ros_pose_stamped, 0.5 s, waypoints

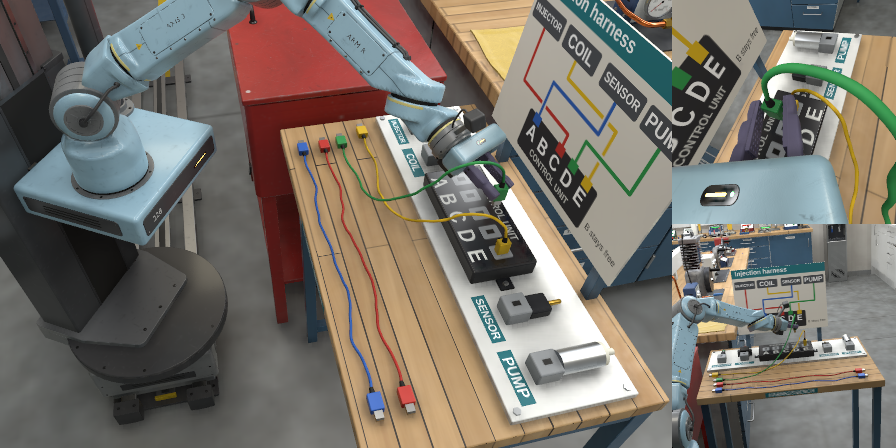R 811 -17 147, 80 -48 -36, -52 -85 -1, 23. Base. Camera 785 -687 744, -22 64 -73, 95 33 1
pose: {position: {x: 0.8107, y: -0.0167, z: 0.1469}, orientation: {x: 0.794, y: -0.226, z: 0.543, w: 0.151}}
gripper: {position: 0.0228}
base: {forward: 0.0000, left: 0.0000, turn_left: 0.000}

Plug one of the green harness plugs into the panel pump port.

pose: {position: {x: 0.8339, y: -0.1144, z: 0.1769}, orientation: {x: 0.795, y: -0.226, z: 0.542, w: 0.151}}
gripper: {position: 0.0001}
base: {forward: -0.0001, left: 0.0000, turn_left: 0.000}
